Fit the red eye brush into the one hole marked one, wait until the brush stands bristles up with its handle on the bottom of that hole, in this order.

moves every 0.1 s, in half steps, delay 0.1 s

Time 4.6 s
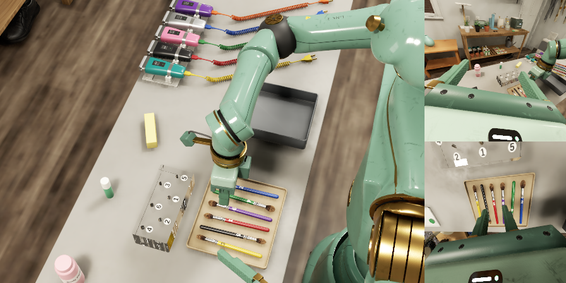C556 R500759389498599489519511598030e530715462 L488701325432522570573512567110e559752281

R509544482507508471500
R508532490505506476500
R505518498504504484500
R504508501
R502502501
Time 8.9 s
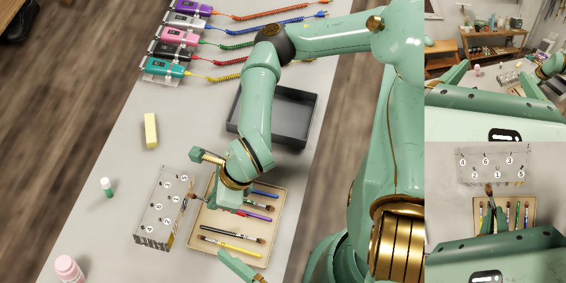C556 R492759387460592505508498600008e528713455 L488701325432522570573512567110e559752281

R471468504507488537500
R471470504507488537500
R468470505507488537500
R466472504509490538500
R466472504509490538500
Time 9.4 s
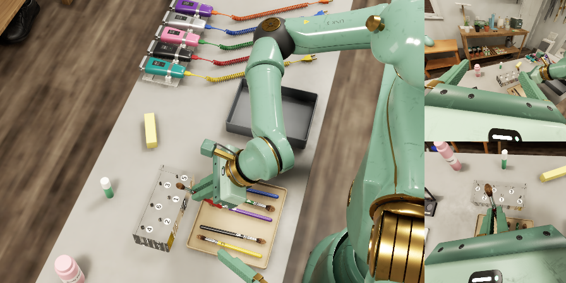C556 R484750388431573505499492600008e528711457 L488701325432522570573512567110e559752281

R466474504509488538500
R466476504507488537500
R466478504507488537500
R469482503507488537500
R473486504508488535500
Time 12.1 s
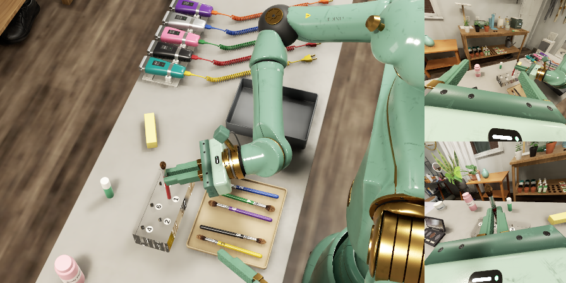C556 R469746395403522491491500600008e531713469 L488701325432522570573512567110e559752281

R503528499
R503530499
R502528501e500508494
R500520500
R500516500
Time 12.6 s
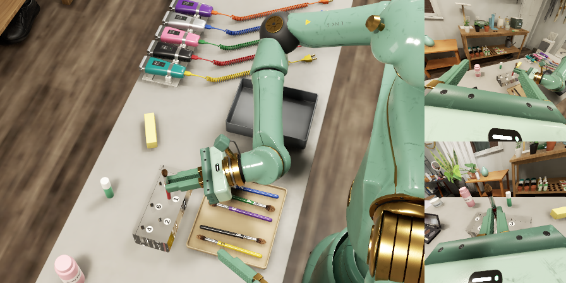C556 R469754395403522491491500600008e532717467 L488701325432522570573512567110e559752281

R500512500
R502508501
R502504501
hold
hold
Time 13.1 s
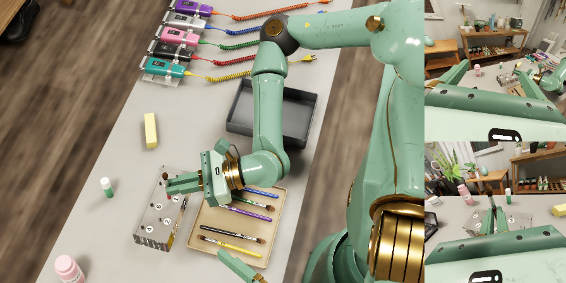C556 R469756395403521491491500600008e532718466 L488701325432522570573512567110e559752281

R500502500499500497532
hold
R500500500500500500500
R502498501
R514496501501500496500
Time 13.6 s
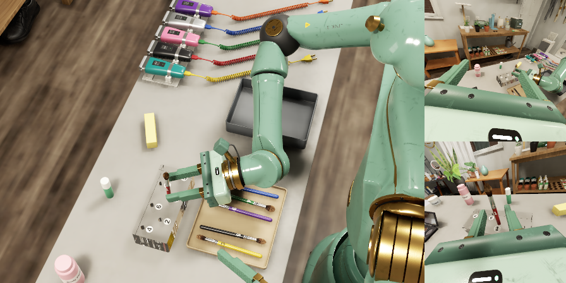C556 R469757395403522491491500600040e532718466 L488701325432522570573512567110e559753281

R535492503502500490500
R554484506501500481500
R566474506502500473500
R566460506504500467500e502478522
R559450503503500465500e496470516
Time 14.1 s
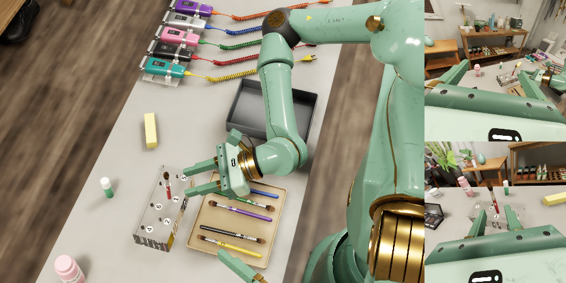C556 R481753396408537491490500600040e534717471 L488701325432522570573512567110e559753281

R546448503503500469500e493468508
R533454502503500475500
R519466501502502484500
R508482501501502492500
hold
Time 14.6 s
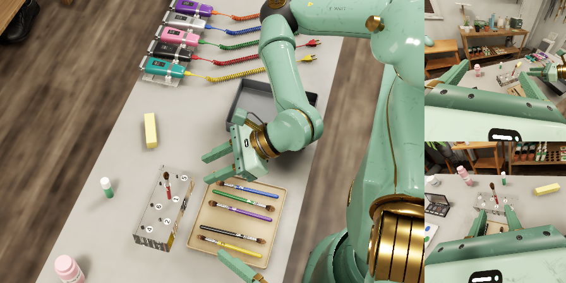C556 R490742397418557492491500600040e532710473 L488701325432522570573512567110e559753281

hold
R500500500
hold
hold
hold
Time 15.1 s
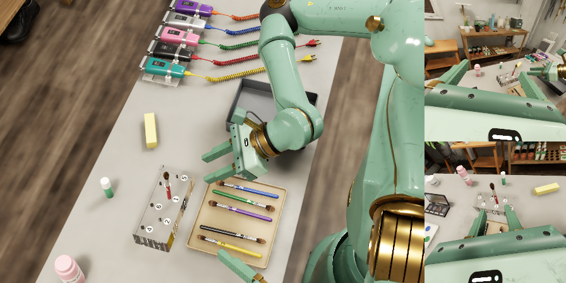C556 R490742397418557492491500600040e532710473 L488701325432522570573512567110e559753281

hold
hold
hold
hold
hold
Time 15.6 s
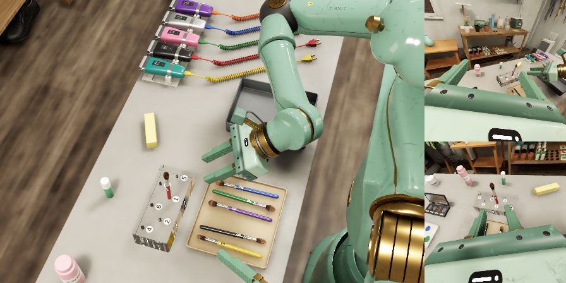C556 R490742397418557492491500600040e532710473 L488701325432522570573512567110e558752281

hold
hold
hold
hold
hold
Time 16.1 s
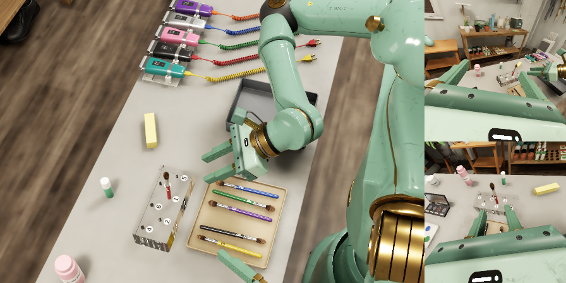C556 R490742397418557492491500600040e532710473 L488701325432522570573512567110e559752281

done
